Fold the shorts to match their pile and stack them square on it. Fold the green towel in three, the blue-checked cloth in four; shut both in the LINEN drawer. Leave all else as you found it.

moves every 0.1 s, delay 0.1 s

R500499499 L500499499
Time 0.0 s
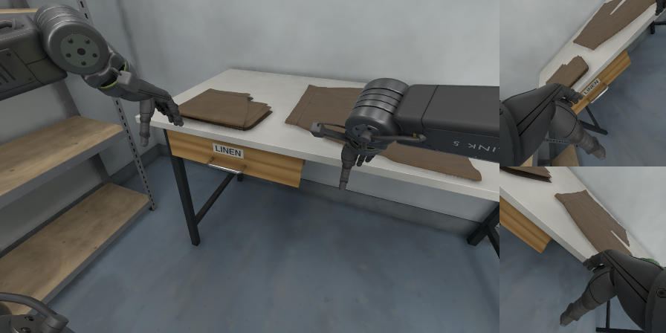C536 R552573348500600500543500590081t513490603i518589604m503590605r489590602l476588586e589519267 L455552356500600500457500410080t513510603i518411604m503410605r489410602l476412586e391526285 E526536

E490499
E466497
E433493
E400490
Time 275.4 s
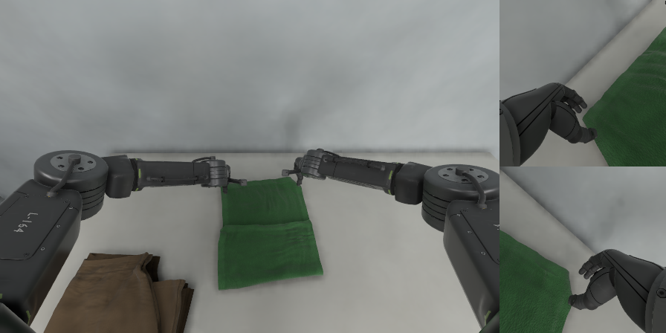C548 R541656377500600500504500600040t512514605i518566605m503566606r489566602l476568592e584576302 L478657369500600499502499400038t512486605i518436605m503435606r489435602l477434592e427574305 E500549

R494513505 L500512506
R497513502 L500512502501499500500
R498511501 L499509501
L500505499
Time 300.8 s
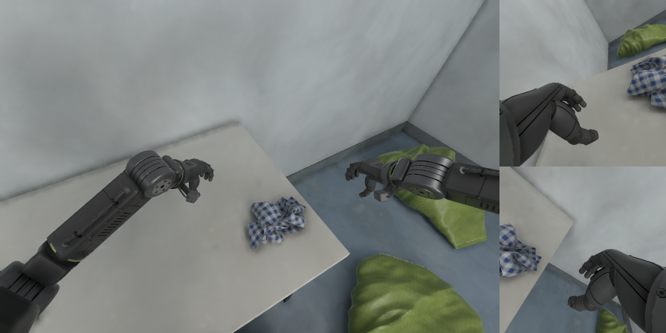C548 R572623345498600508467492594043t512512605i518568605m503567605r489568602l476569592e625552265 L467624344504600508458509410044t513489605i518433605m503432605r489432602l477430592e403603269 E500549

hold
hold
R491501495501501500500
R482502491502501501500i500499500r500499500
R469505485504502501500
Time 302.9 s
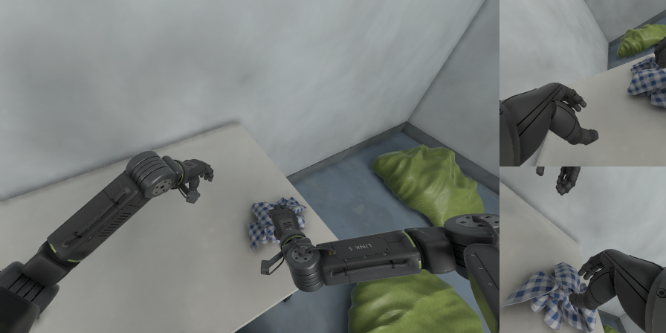C548 R516647327492591540482459590035t513516604i518563605m503564605r489564602l477566592e596589288 L467624344504600508458509409044t513489605i518433605m503432605r489432602l477430592e404603269 E500549

R496504499
hold
hold
hold
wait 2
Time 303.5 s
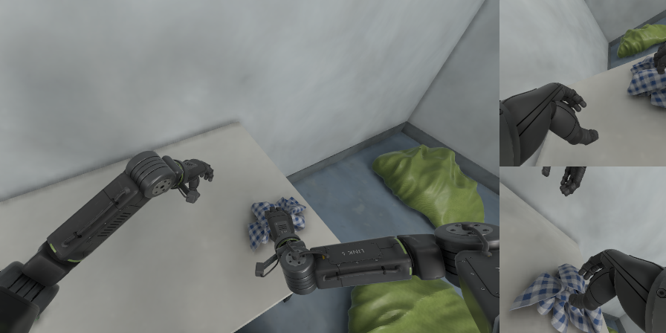C548 R515649327492591541482458589036t513515604i518564605m503564605r489564602l477566592e594593286 L467624344504600508458509409044t513489605i518433605m503432605r489432602l477430592e404603269 E500549

R501499499
hold
hold
R501500499
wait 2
R499503501
R498507504
R498509506
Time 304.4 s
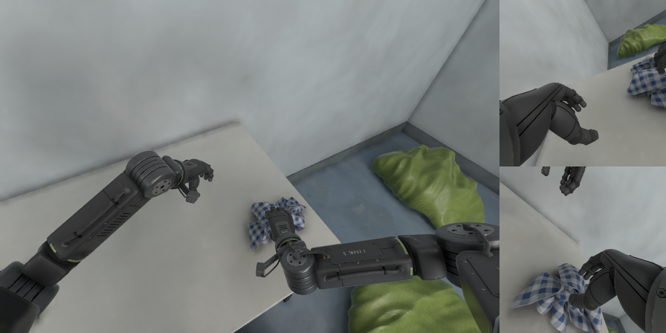C548 R515649327492591541482458589036t513515604i518564605m503564605r489564602l477566592e594593286 L467624344504600508458509409044t513489605i518433605m503432605r489432602l477430592e404603269 E500549

R498509507
R498508508
R498507509
R498506509
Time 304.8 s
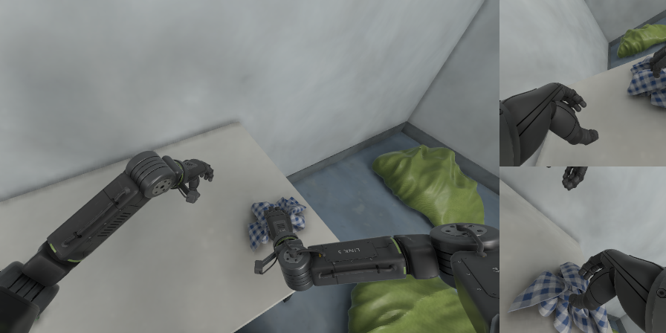C548 R514653330492591541482458589036t513515604i518564605m503564605r489564602l477566592e592594287 L467624344504600508458509409044t513489605i518433605m503432605r489432602l477430592e404603269 E500549

R498504510t500501500l500499500
R498503511t500501500
R497501512i500498500m500499500r500498500l500499500e494497507
R497500511t500504500l500499500
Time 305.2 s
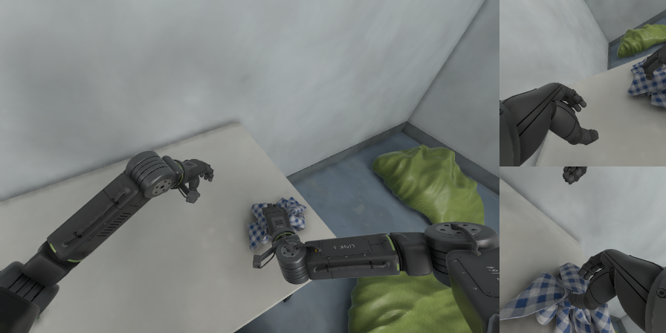C548 R513655333492591541482458589035t513516604i518564605m503564605r489564602l477566592e591595287 L467624344504600508458509409044t513489605i518433605m503432605r489432602l477430592e404603269 E500549

R497499510t500502500m500498500r500498500
R498499508t500505500i500497500r500494500l500494500
R499498506t501516496i500491498m500495499r500494500l500493500
R500498503t500503500i500496500m500496500r500496500l500497500
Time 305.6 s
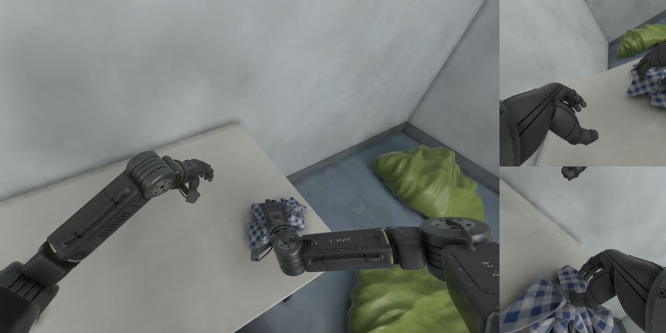C548 R512655337492591541482458589030t513519604i518561605m504562605r489561602l477563592e589594289 L467624344504600508458509409044t513489605i518433605m503432605r489432602l477430592e404603269 E500549

R500498502t500507498i500496499m500497499r500497500l500496500
Rt502517494i499491498m500494499r500497500l500496500
Rt500499500i500501500m500500501r500499500l500498500
R501499499t500505499i500497500m500497500r500497500l500497500
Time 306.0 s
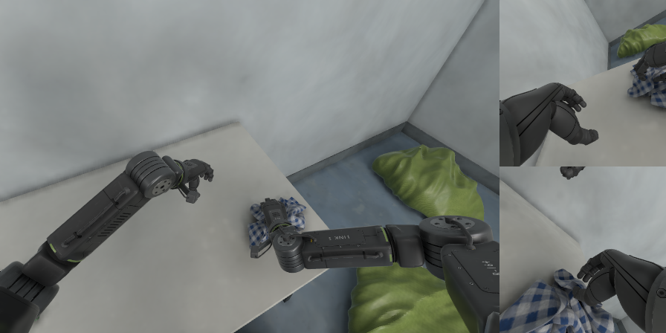C548 R512654339492591541482458589011t513531602i517553604m504557604r489555602l476557592e589594290 L467624344504600508458509409044t513489605i518433605m503432605r489432602l477430592e404603269 E500549

Rt499489504i501504502m500500501r500499500l501500500
Rt500498501i500500501m500499499r500497500l501497500
Rt501509497i500495499m500496499r500497500l500497500
Rt499496501i500500501m500499500r500501500l500501500
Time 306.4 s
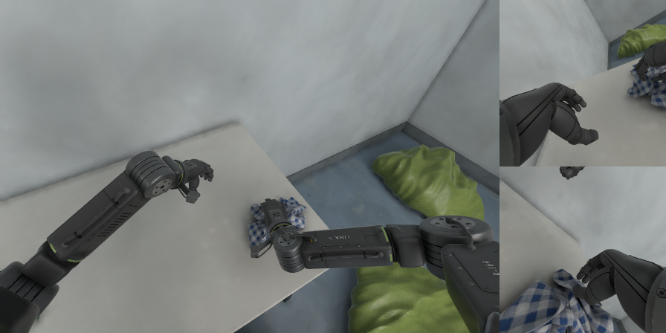C548 R512654339492591541482458589013t513529603i518554605m504555605r489553602l477555592e589594290 L467624344504600508458509409044t513489605i518433605m503432605r489432602l477430592e404603269 E500549

Rt499496502i500499501m500497501r500499500l500500499
R500499498t500500501i500498499m500500501r500497500l500497500
Rt500498501i500499499m500499500r500499500l500499500
Rm500499500
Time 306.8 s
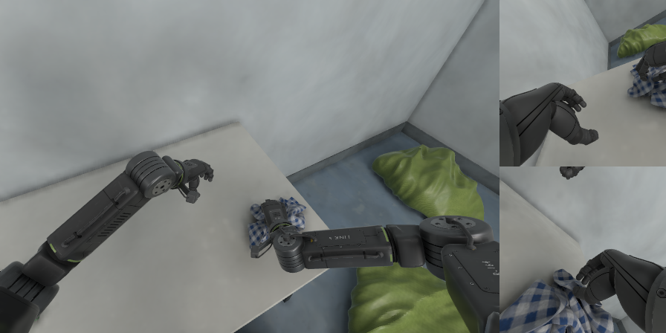C548 R512654339492591541482458589010t513529604i518551605m504552605r489551602l477553592e589594290 L467624344504600508458509409044t513489605i518433605m503432605r489432602l477430592e404603269 E500549

Rt500497501i500502501m499500500r500497500l500497500
R500500498t501509497i500497499m500498499
R501500497t500501500i500500501m500498500r500498500l500498500
R501500495t500503501i500497501m500496501r500494500l500494500
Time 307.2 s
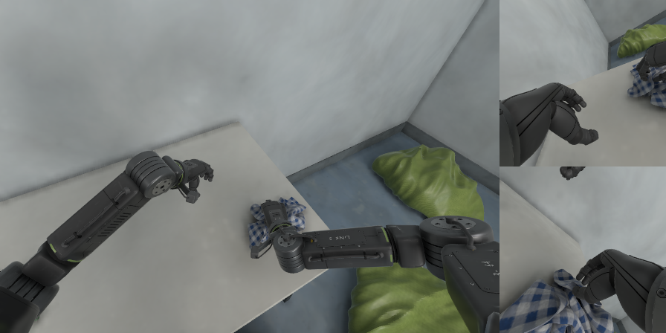C548 R512654338492591541482458589009t513530604i518551605m503552605r489548602l477550592e589594290 L467624344504600508458509409044t513489605i518433605m503432605r489432602l477430592e404603269 E500549

Rm500496501
R500500497t500503501i500494500m500495500r500494500l500494500
Rt500505500i500493500m500494500r500494499l501494500
Rt499506499i500493499m500494499
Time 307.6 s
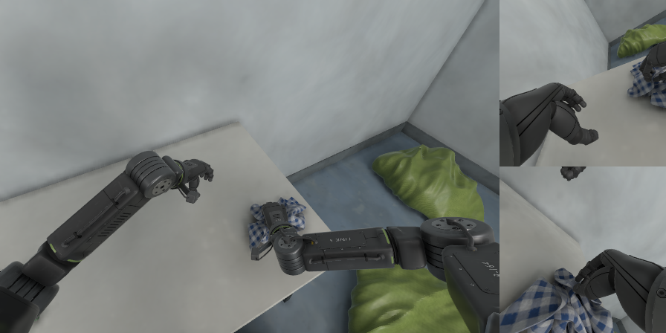C548 R512654337492591541482458589003t513532605i518548606m503548606r489543603l476545592e589594289 L467624344504600508458509409044t513489605i518433605m503432605r489432602l477430592e404603269 E500549

Rt500507499i500493498m500494499
Rt501512497m500497499
Rt503526488i498486494m501493496
Rt506539476i497478489m501489493
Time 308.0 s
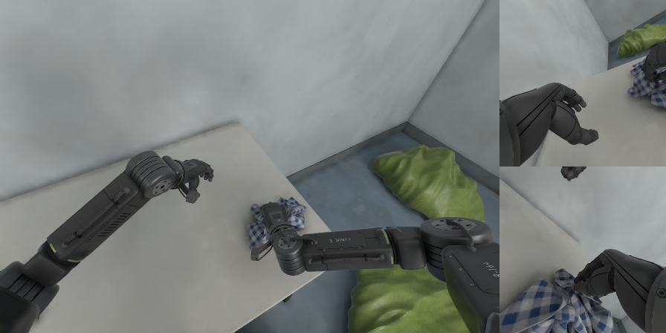C548 R512655337492591541482458589000t512534606i518543606m503543606r489538602l477540592e589594289 L467624344504600508458509409044t513489605i518433605m503432605r489432602l477430592e404603269 E500549

Rt507541471i496476487m501487493
Rm500486492
Rt506537473
Rt507534475i496478487m500483490
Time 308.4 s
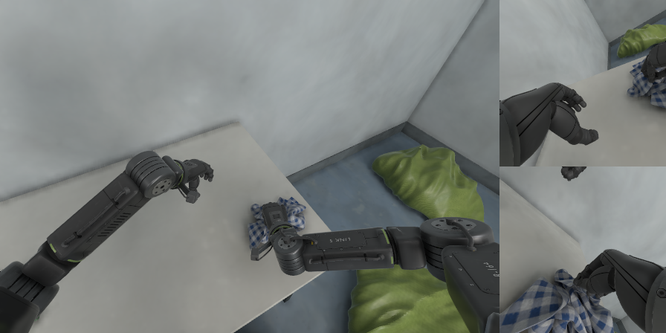C548 R512655337492591541482458589000t512544602i519541605m505545607r489538602l477540592e589594289 L467624344504600508458509409044t513489605i518433605m503432605r489432602l477430592e404603269 E500549

Rt507533476
Rt507531477
Rt507526480m501488493
Rt507525481
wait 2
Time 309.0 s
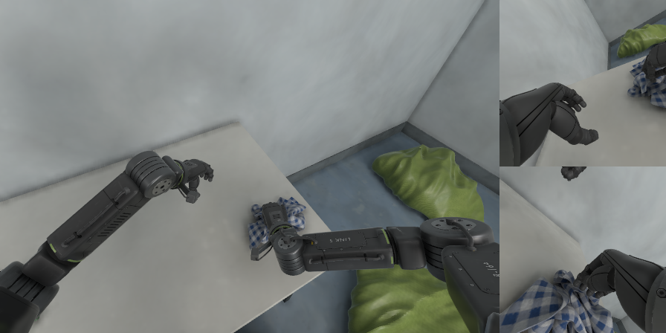C548 R512655337492591541482458589000t512552599i518538604m504540605r489538602l477540592e589594289 L467624344504600508458509409044t513489605i518433605m503432605r489432602l477430592e404603269 E500549

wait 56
R500497498500501500500t506522483i497482490m501490494l500501500
R500495497t504509494i498490495m500495497r500502501l499504500
R500492497500503500500t502487504i499506501m500506500r500509501l499508500
R500490497499504500500t502483506i500504501m501503501r500506500l500503499
R498491497498504500500t502479505i500510501m500508500r500509500l500506500
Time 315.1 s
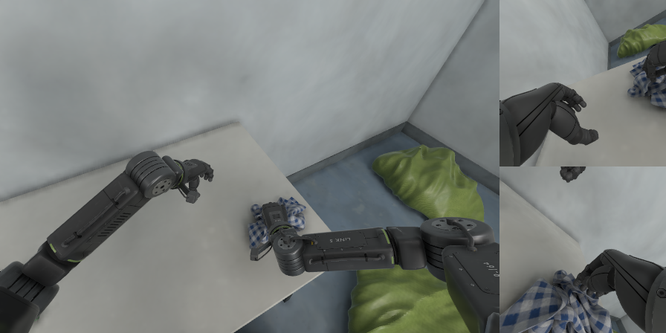C548 R512653337493591541483458589000t511550599i518540604m503541605r489541602l477543592e589594289 L467624344504600508458509409044t513489605i518433605m503432605r489432602l477430592e404603269 E500549

R497493497498504500500t501484505i500506501m500504501r500502500l500503500
R497495498498505499500t501479505i500511501m500510501r500506500l500507500
R497496499498505499500t501482506i501509503m500506502r500501500l500503500
R497496499498505500500t500477505i501515504m500511502r500506500l500507500e492499506
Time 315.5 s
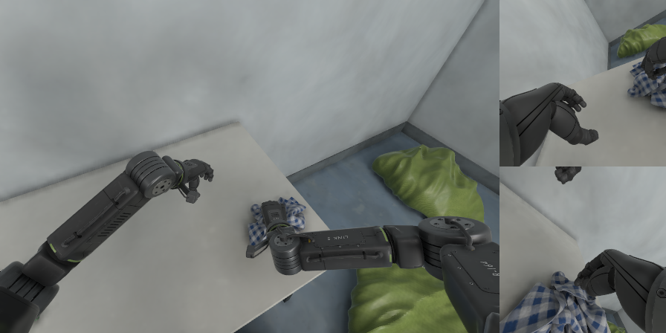C548 R511651336494592540488460591000t511548598i518539602m503542603r489548602l477548592e588594290 L467624344504600508458509409044t513489605i518433605m503432605r489432602l477430592e404603269 E500549

R496497500498505500500t500480506i501512505m500507503r500501500l500502500e492499506
R496497501498505500500t499475506i502517505m499512503r500506500l500506500
R495497501497505500500t499480506i503513505m500508503r500501500l501500500
R496498501498504500500t499474505i504518505m500512502r500506500l500505500e493508497
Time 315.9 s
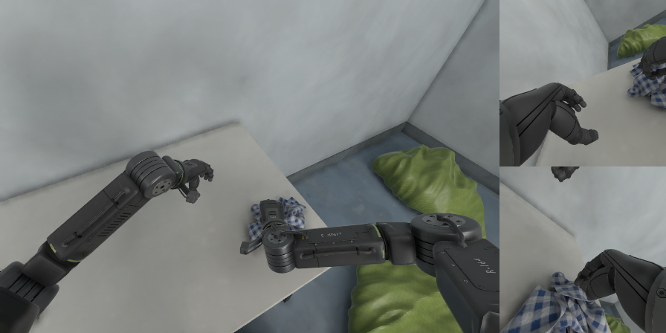C548 R510650336497593537494463593000t512546597i518540602m503545603r489553602l476554592e585595291 L467624344504600508458509409044t513489605i518433605m503432605r489432602l477430592e404603269 E500549

R497499501498504500500t500489502i500507502m501503501r500499500l500499500e494514491
R497499501499503500500t500491501i499507500m500506500r500505500l500505500e495517488
R498499501499502500500t501492501i499508499m500508500r500507500l500508500e496515489
Ri499507499e497510492
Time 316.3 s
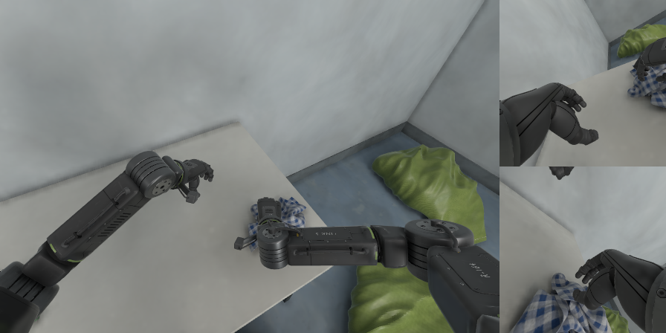C548 R509650337499594535498465594019t511524602i520555607m503555605r489555602l477557592e583598289 L467624344504600508458509409044t513489605i518433605m503432605r489432602l477430592e404603269 E500549

R500500499500501500500
hold
Rt501499501i499500499
Rt501500501
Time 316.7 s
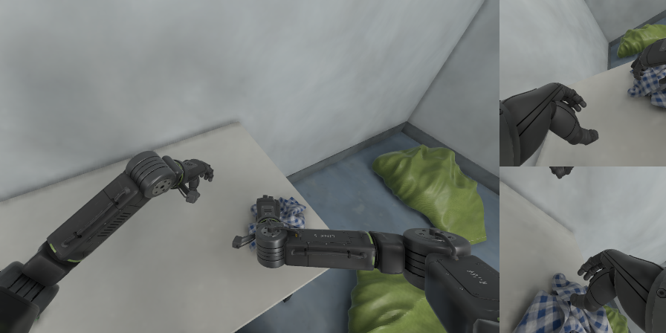C548 R508650337500594534500466594034t511516603i519563606m503563605r489563602l477565592e583601287 L467624344504600508458509409044t513489605i518433605m503432605r489432602l477430592e404603269 E500549

hold
R501499499498498500500
R502500499495496499500l500499500
R503501499491493499500
R503503499489490499500
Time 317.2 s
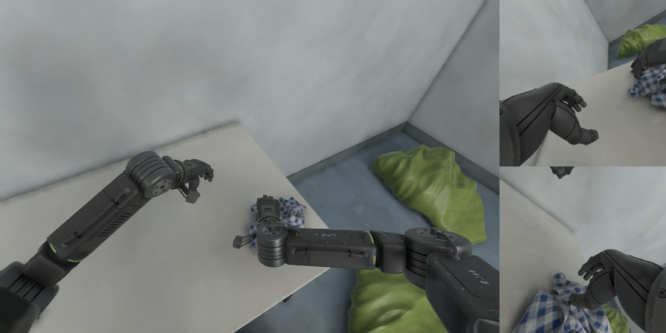C548 R509650337500595532498468595034t512516604i518562605m503563605r489563602l477565592e583600287 L467624344504600508458509409044t513489605i518433605m503432605r489432602l477430592e404603269 E500549

R503505499487489499500t501505500i500497500m500499500
R504506499486489499500t500501500i500499500r501499500
R503508499486489499500t500504500i500498500
R502508500487489499500t500498500i500501500r500499500e505486509
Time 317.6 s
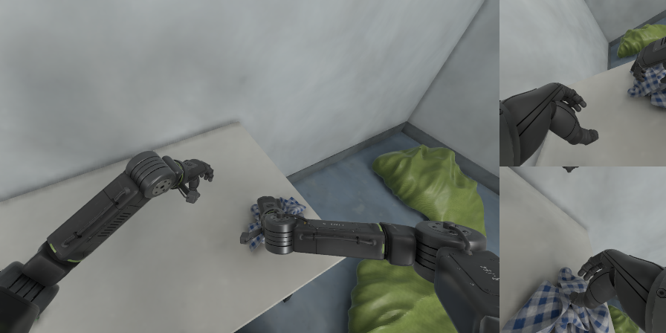C548 R509652336498598518486482597030t513519604i518561605m503562605r489563602l476564592e587597289 L467624344504600508458509409044t513489605i518433605m503432605r489432602l477430592e404603269 E500549

R502510500491492499500e501491507
R502511499e499497503
R501512498
R501512498
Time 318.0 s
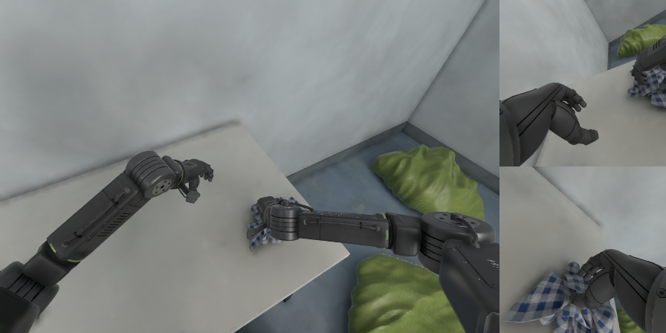C548 R510655336499600505475494597032t512517604i518562605m503562605r489562602l476564592e588593291 L467624344504600508458509409044t513489605i518433605m503432605r489432602l477430592e404603269 E500549

R501510499
R501508499
hold
hold
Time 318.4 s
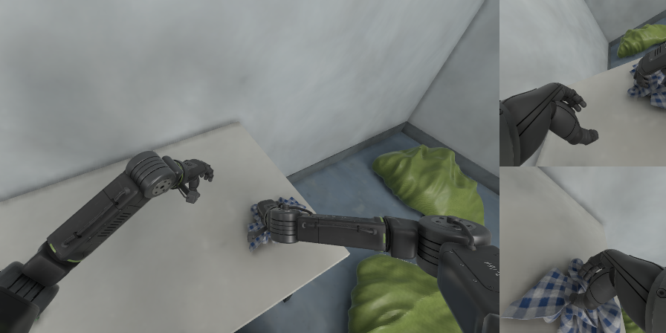C548 R510659336499600505475495597032t512517604i518562605m503562605r489562602l476564592e587595290 L467624344504600508458509409044t513489605i518433605m503432605r489432602l477430592e404603269 E500549

hold
hold
R498499499499506500500
R496499498498512500500
R495499498498517500500
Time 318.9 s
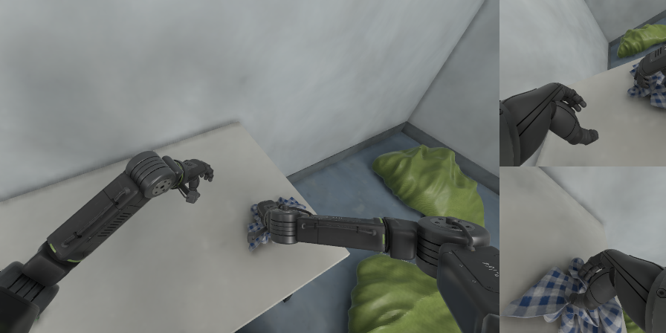C548 R510660336499600505477495597032t512517604i518562605m503562605r489562602l476564592e587595290 L467624344504600508458509409044t513489605i518433605m503432605r489432602l477430592e404603269 E500549

R495499498498518500500
R496499498498519500500
R496499498498518500500e482506504
R495499497498518500500e481495513
